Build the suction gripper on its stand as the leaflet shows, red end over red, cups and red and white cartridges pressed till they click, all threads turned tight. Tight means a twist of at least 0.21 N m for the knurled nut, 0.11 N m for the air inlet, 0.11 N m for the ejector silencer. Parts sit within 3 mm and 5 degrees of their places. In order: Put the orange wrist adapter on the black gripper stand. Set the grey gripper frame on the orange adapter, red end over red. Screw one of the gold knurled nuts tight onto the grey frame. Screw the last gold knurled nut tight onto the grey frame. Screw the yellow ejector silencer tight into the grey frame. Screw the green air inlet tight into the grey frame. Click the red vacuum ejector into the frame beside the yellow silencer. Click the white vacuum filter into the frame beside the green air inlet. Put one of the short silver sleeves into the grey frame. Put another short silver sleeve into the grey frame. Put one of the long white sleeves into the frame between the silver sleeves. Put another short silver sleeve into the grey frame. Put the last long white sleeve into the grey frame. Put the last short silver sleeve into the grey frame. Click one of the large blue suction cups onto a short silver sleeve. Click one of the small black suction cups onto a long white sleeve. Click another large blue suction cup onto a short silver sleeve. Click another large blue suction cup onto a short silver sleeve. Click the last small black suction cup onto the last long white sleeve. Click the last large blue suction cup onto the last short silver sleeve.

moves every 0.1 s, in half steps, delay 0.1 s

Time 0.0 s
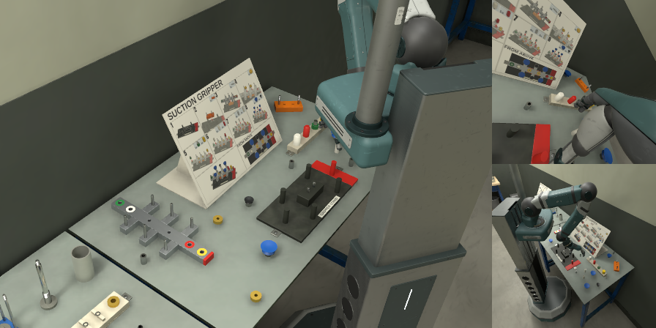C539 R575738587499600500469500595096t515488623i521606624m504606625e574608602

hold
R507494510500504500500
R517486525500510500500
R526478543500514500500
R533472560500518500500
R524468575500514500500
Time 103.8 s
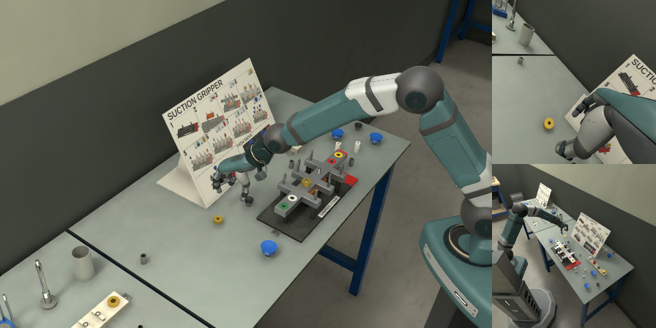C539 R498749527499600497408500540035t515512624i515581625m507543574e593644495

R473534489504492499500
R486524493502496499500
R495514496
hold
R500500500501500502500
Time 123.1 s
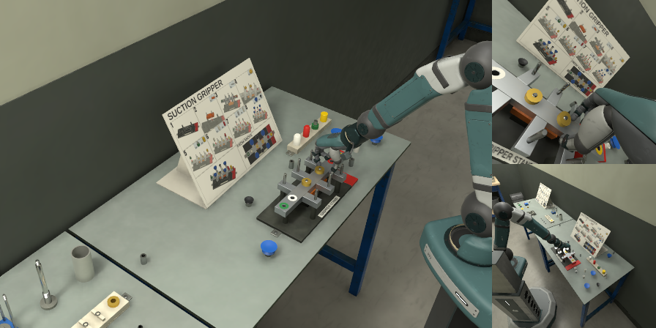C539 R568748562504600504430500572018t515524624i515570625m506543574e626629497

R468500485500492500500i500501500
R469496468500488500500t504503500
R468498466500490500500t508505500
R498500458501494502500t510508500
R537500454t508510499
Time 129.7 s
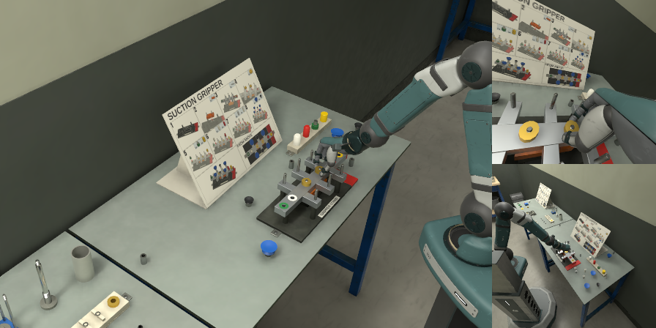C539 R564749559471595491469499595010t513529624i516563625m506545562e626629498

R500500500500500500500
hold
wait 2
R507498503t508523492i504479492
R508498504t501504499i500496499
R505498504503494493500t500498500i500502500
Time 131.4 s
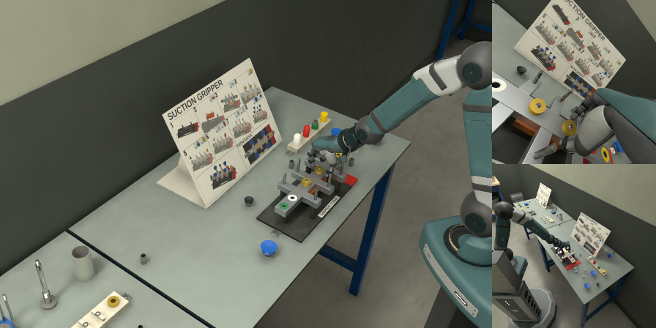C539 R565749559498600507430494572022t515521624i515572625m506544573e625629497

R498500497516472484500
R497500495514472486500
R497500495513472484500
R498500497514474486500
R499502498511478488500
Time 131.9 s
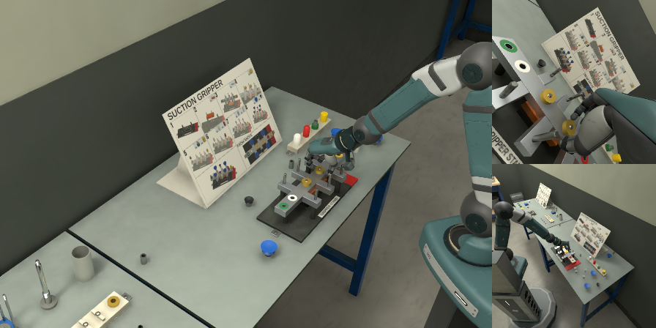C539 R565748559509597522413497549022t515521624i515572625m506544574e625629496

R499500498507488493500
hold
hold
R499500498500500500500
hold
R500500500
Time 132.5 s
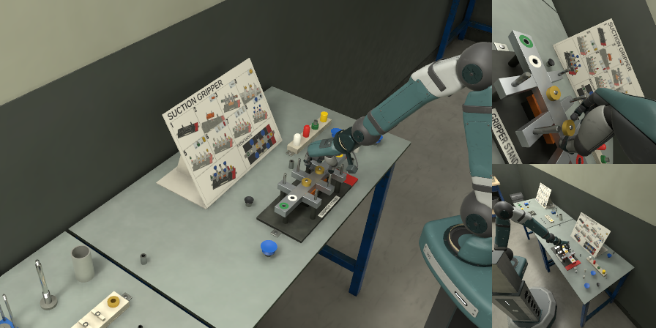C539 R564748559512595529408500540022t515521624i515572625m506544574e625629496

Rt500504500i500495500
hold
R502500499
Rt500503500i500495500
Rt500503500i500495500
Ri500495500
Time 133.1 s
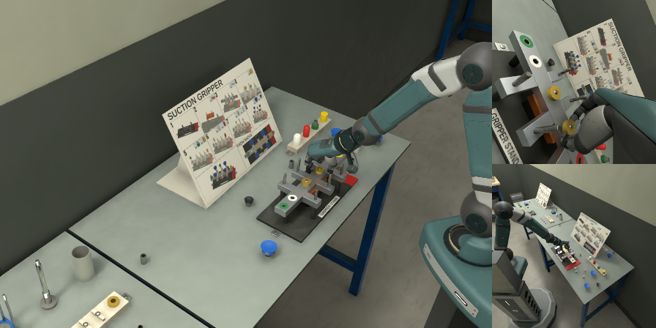C539 R565748559512595529408500540015t515525624i515567625m506544574e625629496

Rt500503501i500501500
Rt500504500
Rt501506499i501490498
Rt502519493i504475491m500500497
Rt503531486i506464483
Rt504535484i507463481m500500497
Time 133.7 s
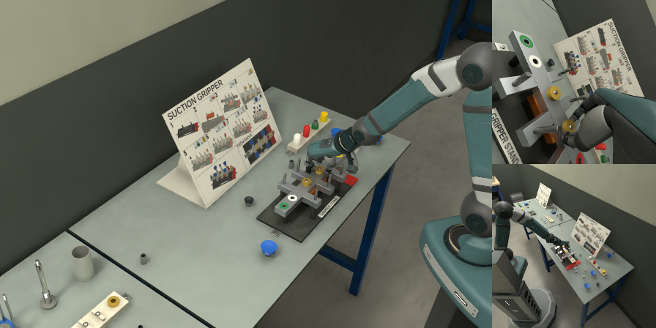C539 R564748559512595529408500540010t515529624i516564625m506544573e625629496

Ri506463481m500500497
Rm500500497
Rm500500497
Rt505535484m500500497
hold
Rm500500497
hold
Rm500500497
hold
R501500502498502501500
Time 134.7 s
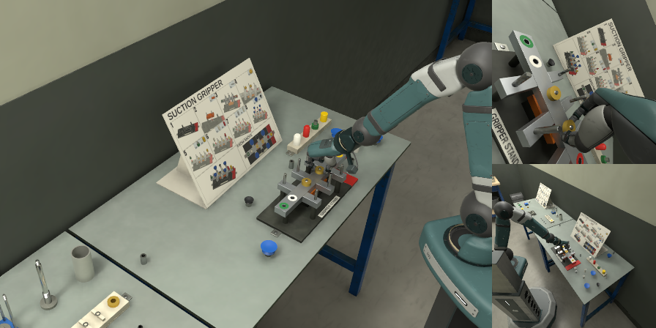C539 R564748559512595529408500540009t515530624i516563625m507544565e625629496

R501500502493512507500
R502498503487522513500
R503498505486528514500
R503500505484530516500
R505500504484530516500
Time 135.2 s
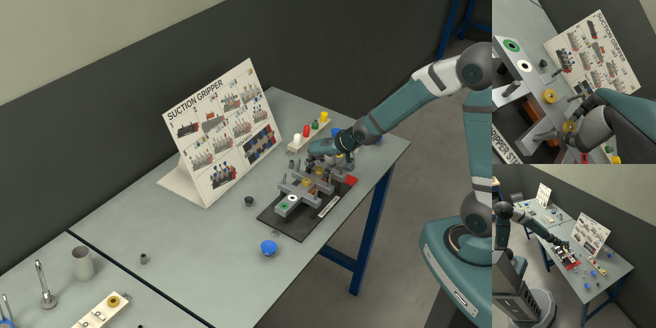C539 R564749559508598520415496552009t512530624i516563625m507544563e625629496

R506498506484528516500t511535484i506464482m500501499
R506498506487528516500
R508500504485530517500
R508500504485530517500t515535484
R509500506485530517500
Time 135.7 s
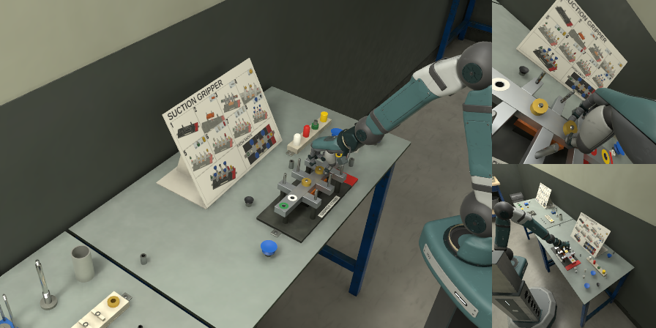C539 R564748559496600505433494574009t507530623i517563625m507545563e625629497

R509500506485530517500t519535484i505465482
R509500506485530517500
R511500505485530517500t522535484
R511502505486528514500
R511502505487524513500t524535484
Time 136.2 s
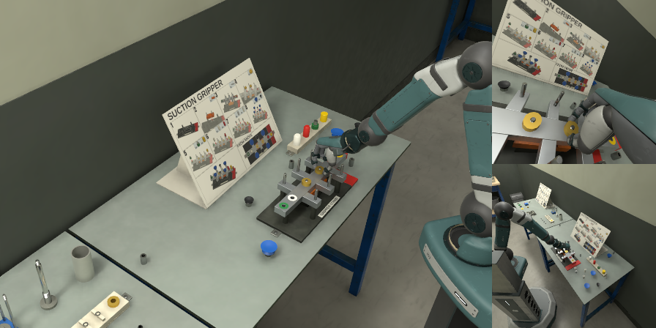C539 R564748559479598494456496590007t503531622i518562625m507545563e626629497

R511502505491522511500
R511502505494514506500t526535484
hold
Rt511533485i505464481
Rt495524487i505468482
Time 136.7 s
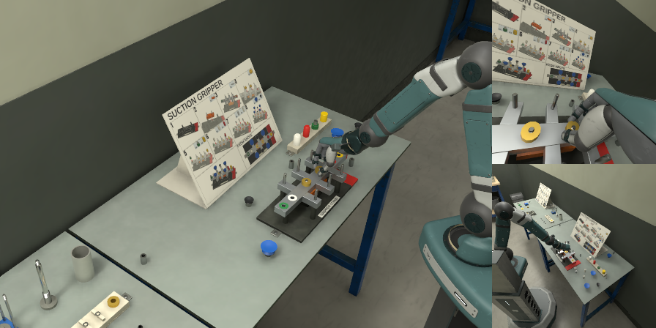C539 R563748559471595491469500595000t525539621i517559625m507545563e626629498

Rt492502499i505473484
R505496497500500500500t493502500
hold
Rt494507498i506471484
Rt494508497
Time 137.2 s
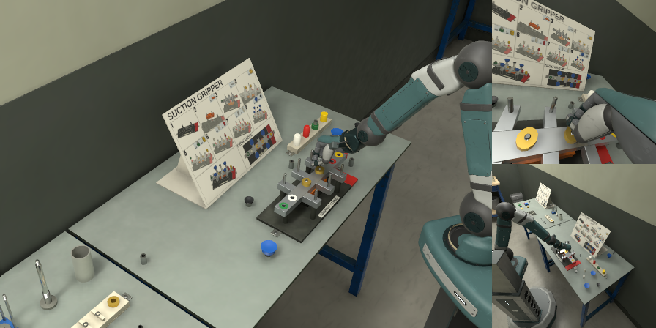C539 R562749561470595491469500595000t526556614i517553623m507545562e625629499

Ri506471484
R503498498500500500500t494509495i507470482
Rt494509494i506470482
Ri506471483
Rt494509493
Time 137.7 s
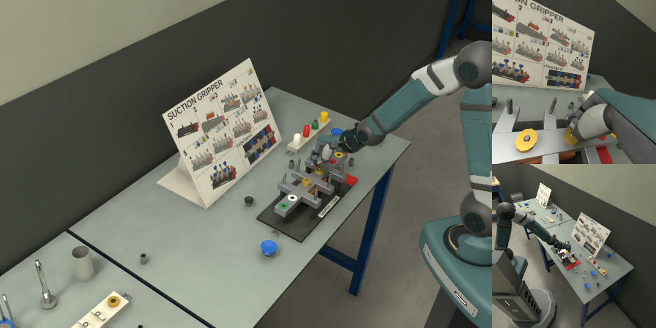C539 R562748561470595491469499595000t527556615i517551623m507545562e625630499

R502498499500500500500t495509493i505472484
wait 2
Rt495510492i504474485
R504500495t497509493i503475486
R515500490t497499498i500486494m500500502
R524500486501500497500t495480504i496510503m500498507
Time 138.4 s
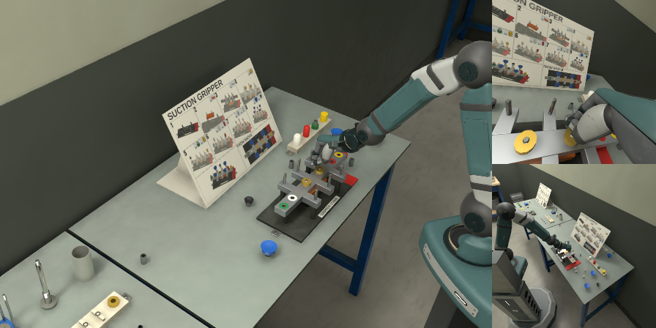C539 R562748561469595491470499595000t528553614i518549624m507545562e625630499

R520500487t494465506i493525504m500500508
Rt489467506i487527503m500501507
Rt493473505i491520500m500500506
Rt493486503i496508500m500500502
R500500500t496497502i499501500m500500501
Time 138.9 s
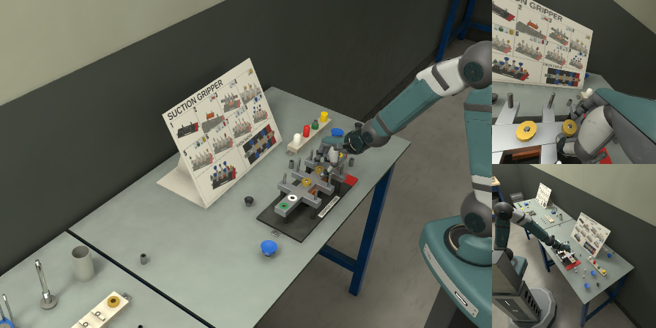C539 R565748559470595491470500595029t522517620i513578628m507544573e626629497

Rt497501502m500499501
Rt497503501i499500500m499499501
Rt497503501
Rt498502501m500500501
R500492500
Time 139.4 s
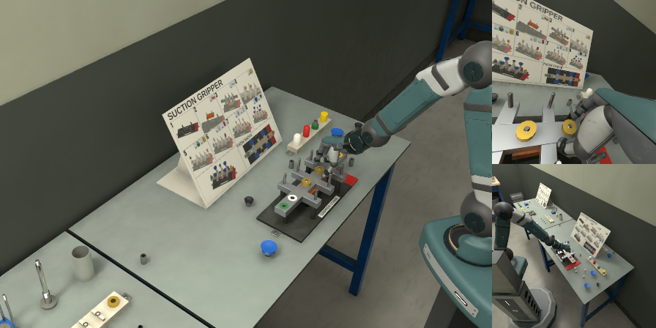C539 R565748559470595491470500595028t516518623i513579628m506543574e627629497

R500478500
R500462500
R501450502
R503448515499502498500t499500501
R506458537499506498500
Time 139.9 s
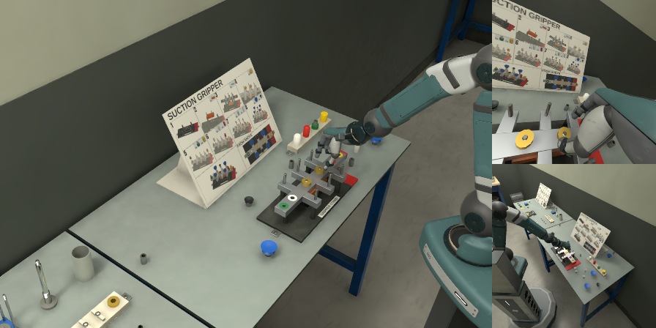C539 R566739560470595491470499595028t516519623i513579628m507543574e631627492

R507474550500510500500
R509490549500510500500t500501500
R507502539500506500500
R504510521500504500500
R504514509
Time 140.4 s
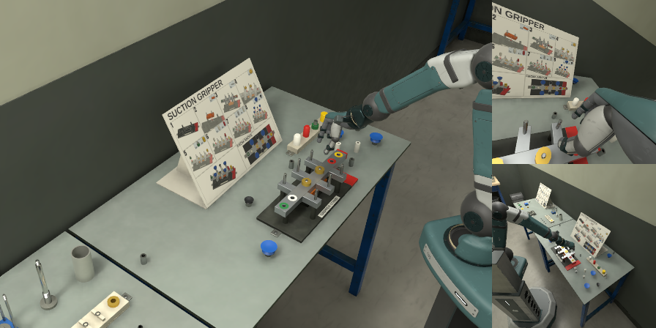C539 R567735571470595493477500597027t515519624i513579628m507543574e631627494

hold
hold
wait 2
Rt500499500i500501499
Rt500493501i500508499m499501511
Rt500482502i502518498m498513533
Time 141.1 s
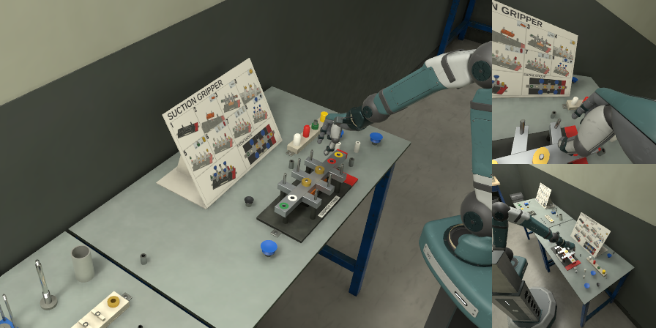C539 R567737572470595493477500597027t515519624i513579628m507543574e631627496

Rt500474500i505524497m497543548
Rt500475498i505520496m498555539
Ri504511497m501546518
Ri505505499m503526502
Rm503513499
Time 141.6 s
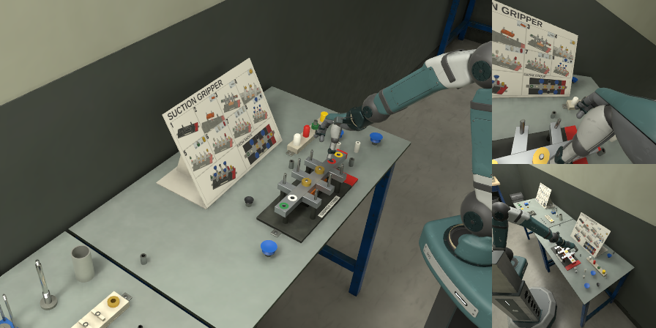C539 R567737572470595493477500597088t515492624i518603625m504587625e631627496

Ri504501500
Rm500504500
R501496509t500515501i501487502m500487500
R504490524501500497500t500517501i501488502m500487500
R507490546502500496500t500515501i501487501m500487500
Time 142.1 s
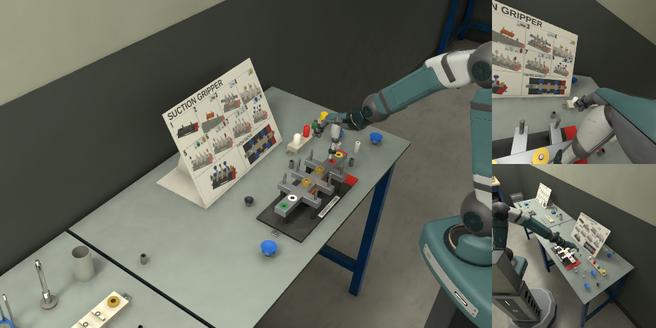C539 R567736572470595493477500597096t515490624i523604625m507604625e630628496

R511500567504500492500t500512500i501491499m500488500
R513510585503500491500t500507500i500491499m500488500
R515516598505500489500t500507500i500491499m500489500
R518518606505498489500t500505500i500495500m500495500
R519518608504498488500i500495500m500497500
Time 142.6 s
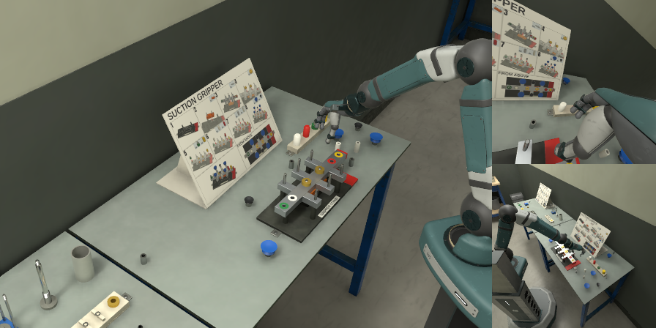C539 R570737592477597495477499597059t515510624i524585625m507582625e627632507

R519518608504498488500t500507500m500497500
R519518608505496489500t500501500m500499500
R519520608505496489500t500506500i500496500m500496500
R521520606505494489500t500498500i500499500m500501500
R519518605505494489500
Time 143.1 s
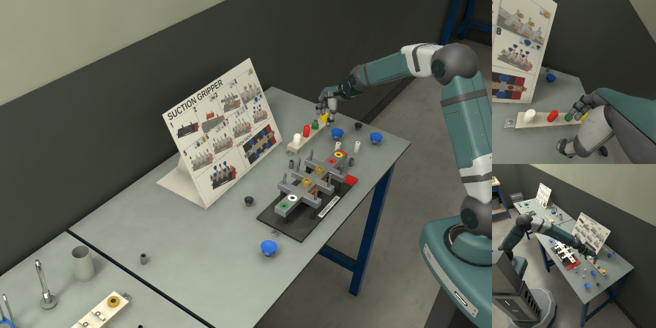C539 R575742621488599497474500597049t515516624i523580625m506579625e623645526

R517518601505494489500
R516518593503494491500i500501500
R512518576502494492500
R511520555503496493500
R508520533
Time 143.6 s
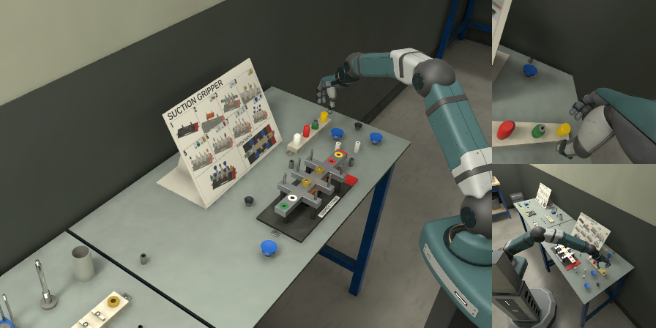C539 R579748646499600498468501595050t515514624i524579625m507580625e621664543

R504514517
R500506507
R499502503502498499500
R500500500
hold
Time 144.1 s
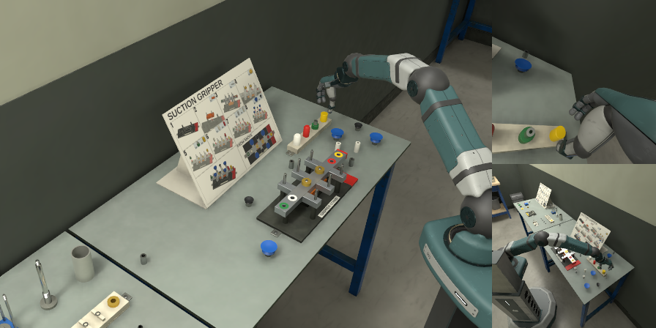C539 R580751651500600500467500594051t515514624i524580625m507580625e621670546

R500504500t500505500i500495500m500495500
R500518500
R502530499t500505500
R501538497t500504500i500495500m500495500
R499536498t500504500m500495500
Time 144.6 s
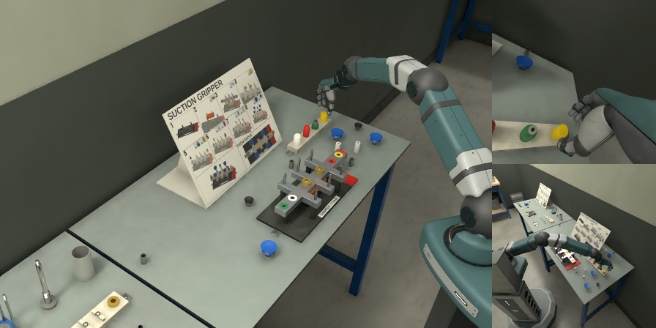C539 R580755651500600500467500594042t515518624i524575625m506575625e620671547

R500530500t500504500i500496500
R500524500t500504500i500496500m500495500
R500514500t500504500i500496500m500496500
R500508500t500504500i500496500m500495500
Rt500504500i500496500m500495500
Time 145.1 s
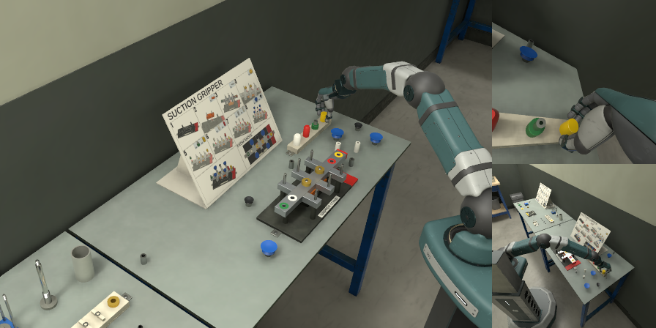C539 R580762651500600500467500594030t516524624i524569625m506568625e620674548

Rt500505500i500496500m500495500
Rt500505500i500496500m500495500
Rt499505500i500495500m500495500
Rt499500500i500495500m500501500
Rt500503499i500499500m500499499
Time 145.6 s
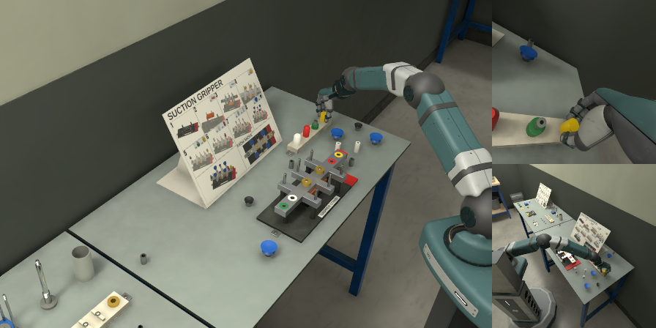C539 R580762651500600500467500594020t516528625i524563625m507563626e620675549

Rt501510497i500498499m500496498
Rt501514496i499497498m500493497
Ri499496498
Rt501511497i499495498
Ri499495499m499494498
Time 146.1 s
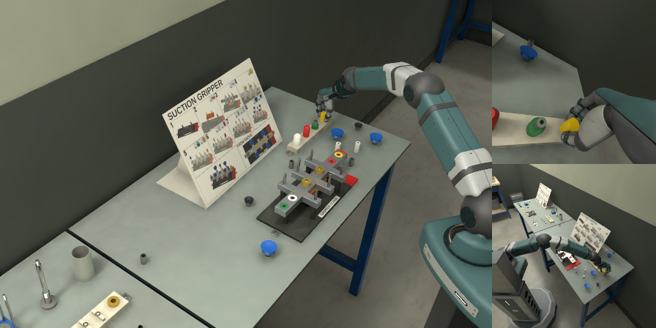C539 R580762651500600500467500594018t515530624i524563625m507562625e620675549

hold
hold
R499480498
R500460493
R501454468
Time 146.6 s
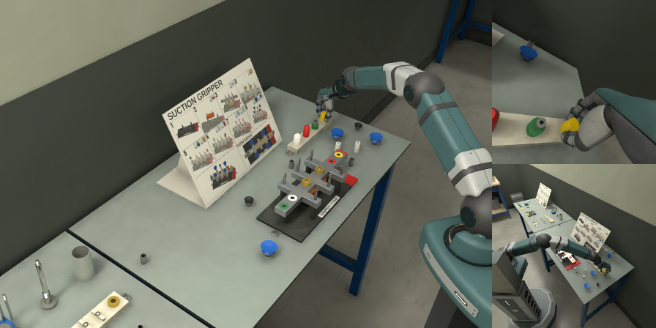C539 R580761651500600500467500594018t515530624i524563625m506562625e620674548

R502460441500498500500
R503466418500496500500t501512497i499494498m500494498
R504472406500494500500t501513497m500493498
R504476401499494498500t502515496i499493498m500492497
R503476400497494499500i499493498
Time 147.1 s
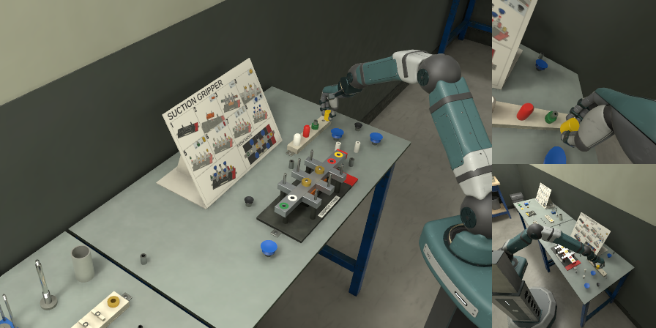C539 R581751634500600501464499593017t515530624i523563625m506562625e622655536

R500476399497494499500
R501476401497494499500
R503476400499492498500
R502476398499492498500
R500478403497492499500
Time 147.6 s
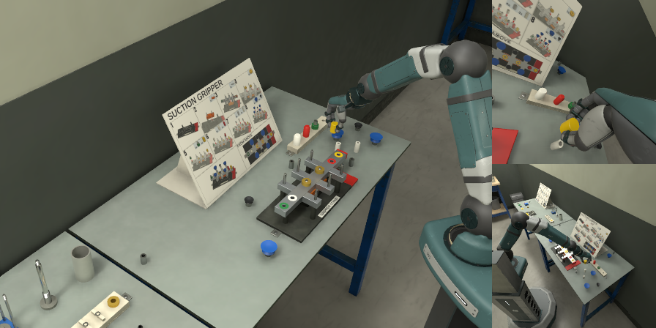C539 R582744607500600501458499591017t516530624i524562625m506562625e626638518

R499480409497492499500
R500488421497492499500
R499496438499494498500
R499508462
R497516481498498501500t501513496i499494498m500493497
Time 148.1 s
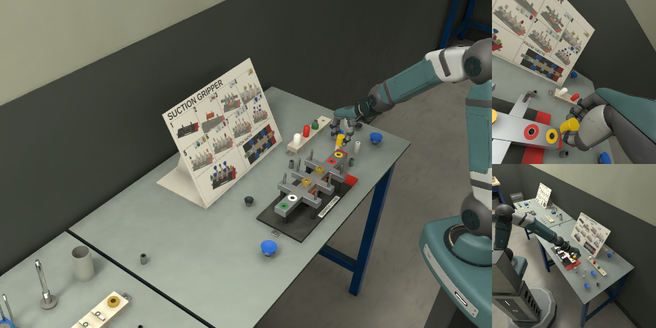C539 R583740584500600501452500588017t516530624i524562625m506562625e631629502

R497512492t501511497i499495498m500494498
hold
Ri499495499
Rt501511497
hold
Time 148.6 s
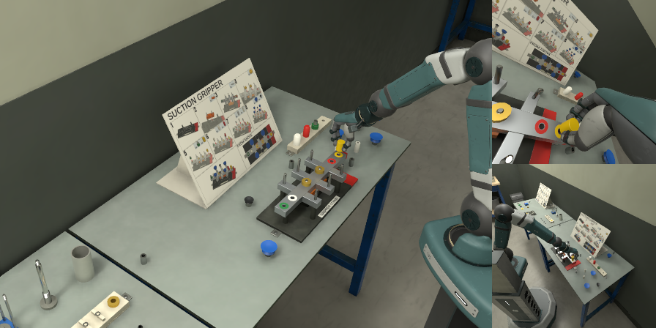C539 R582742582500600500452500587018t516530624i524563625m507562625e631629502

hold
R500502500
R498508501
R498510501
R501510502500500500500
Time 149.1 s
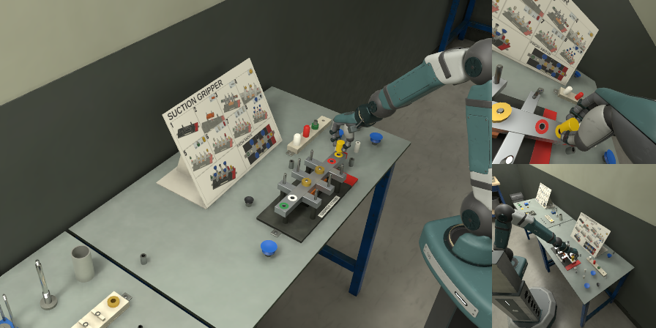C539 R582743582500600500452500587018t516530624i523563625m507562626e630630503

R501510502
R500512500
R500512500
R500512500
R500510500
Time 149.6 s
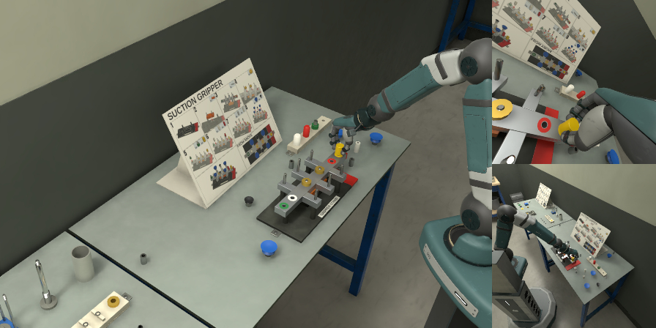C539 R582746582500600500452500587018t516530624i523563625m507562626e629631505

R500500500t501512497i499494498
Rt501513496m499493497
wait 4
R498500501t501510498i499496499m500495499
R496498498t500503499i500498499m500498499
R491500475500496500500t500499500i500501500m500501500
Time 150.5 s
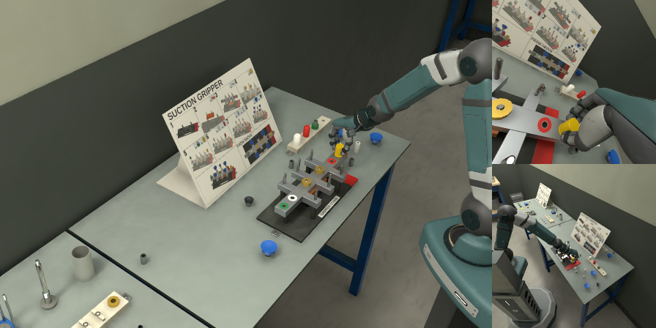C539 R582747582500600500452500587017t515529624i523562625m506561625e629631505

R489500455500492500500t501497500i500503500m500503500
R503502469499498498500t501495500i500505500m500501499
R525502498497506499500t500496500
R538504513497510499500m500489496
R541502518500510500500m500487496
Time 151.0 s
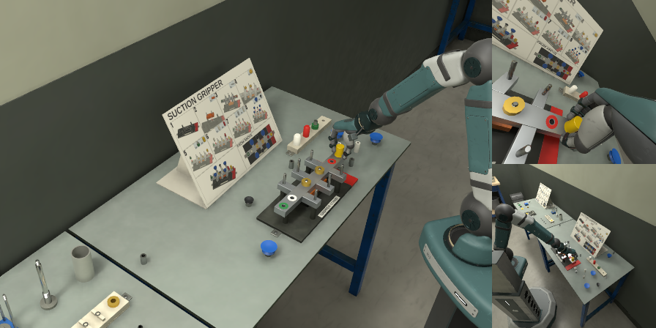C539 R583746578500600500451500587032t516526624i524568625m506577628e630630502

R513502542i498494499m500490496
R479502562i498490498m500498499
R463502539499496498500i499495499m500503501
R463500496500492500500i500499500m500505502
R461498478501490502500i500501501
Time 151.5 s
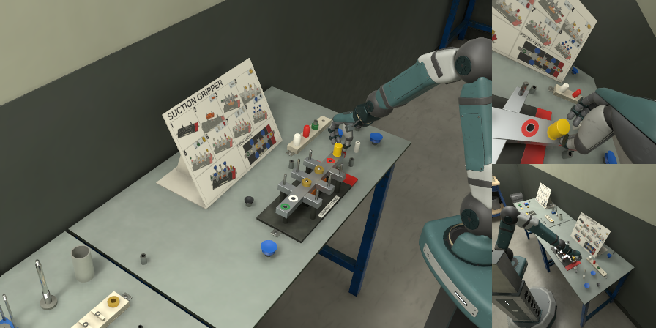C539 R582747588501600500453501588026t514525624i523567624m506565624e628632508

R460498476501492502500t507502501
R490500456500494500500t509507500i500501500
R525500437500498500500t507509499
R542498462501504502500t502503499
R538500503500510500500t499500500
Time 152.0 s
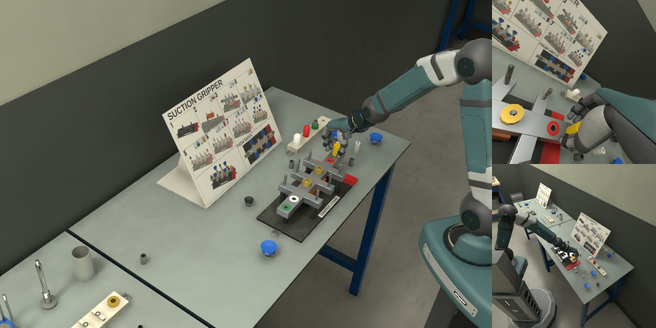C539 R579747578500600500448500585029t517525624i523568625m506571626e628630503

R542504520497512499500m499491497
R543502522497512499500t498499500m499488497
R516502542m500490497
R480504564i498490499m500497499
R463502542500496500500m500502501
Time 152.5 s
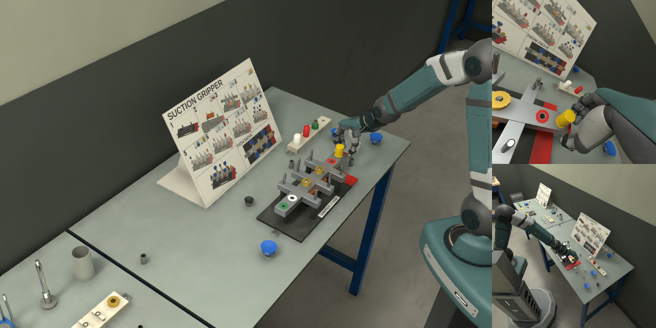C539 R586746583500600500455500589029t516525624i524572625m506566624e630630505

R462500497502492499500i500499500
R463496477503490501500i500501500
R462498475501490502500t507502500
R490500456500494500500t509507500
R524500438t507509500
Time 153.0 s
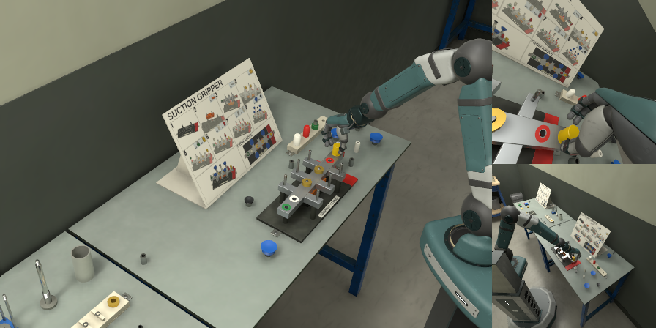C539 R577747584500600500449500586035t511518625i523568625m506568625e626632507

R540498463500504500500t502503500
R540500502500510500500t499500500
R543504522497512499500m499492498
R543502522499512498500t498499500m499489497
R514502543m500490497
